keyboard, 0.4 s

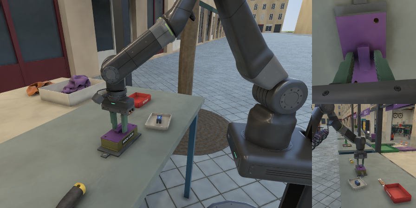R -134 340 594, 0 100 0, -90 0 43, 32. Base. Camera 404, 0 38 93, 100 0 0

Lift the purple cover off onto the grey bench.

> r5 x32
